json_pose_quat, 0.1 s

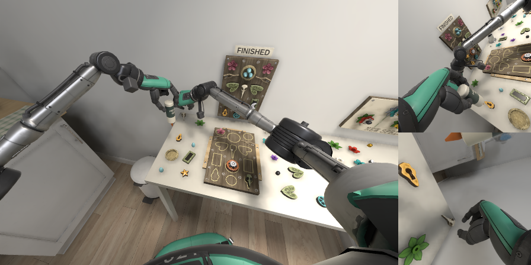R 699 -78 75, 54 -15 -83, 28 96 1, 9, tips 15 29 124, 16 64 125, 6 44 73, -10 40 66, -22 39 59. L 544 2 205, 8 -17 -98, -41 89 -18, 28, tips 15 -25 124, 24 -68 125, 6 -68 125, -10 -43 56, -22 -42 51. Base. Head -12 42. Camera 111 -18 497, 68 -15 -72, -21 -98 1
{"right": {"position": [0.699, -0.078, 0.075], "rotation": [0.291, 0.139, 0.946, -0.035], "gripper": 0.009, "thumb": [0.015, 0.029, 0.124], "index": [0.016, 0.064, 0.125], "middle": [0.006, 0.044, 0.073], "ring": [-0.010, 0.040, 0.066], "little": [-0.022, 0.039, 0.059]}, "left": {"position": [0.544, 0.002, 0.205], "rotation": [0.020, -0.211, 0.973, -0.090], "gripper": 0.028, "thumb": [0.015, -0.025, 0.124], "index": [0.024, -0.068, 0.125], "middle": [0.006, -0.068, 0.125], "ring": [-0.010, -0.043, 0.056], "little": [-0.022, -0.042, 0.051]}, "base": [0.000, 0.000, 0.000], "head": [-0.210, 0.736]}

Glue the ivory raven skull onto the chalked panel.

{"right": {"position": [0.725, -0.065, 0.054], "rotation": [0.289, 0.183, 0.938, -0.053], "gripper": 0.022, "thumb": [0.015, 0.021, 0.124], "index": [0.015, 0.072, 0.125], "middle": [0.007, 0.044, 0.074]}, "left": {"position": [0.544, 0.003, 0.205], "rotation": [0.020, -0.211, 0.973, -0.091], "gripper": 0.013, "thumb": [0.015, -0.034, 0.122], "index": [0.023, -0.065, 0.125], "middle": [0.006, -0.064, 0.124], "ring": [-0.010, -0.043, 0.055], "little": [-0.021, -0.041, 0.052]}, "head": [-0.210, 0.734]}
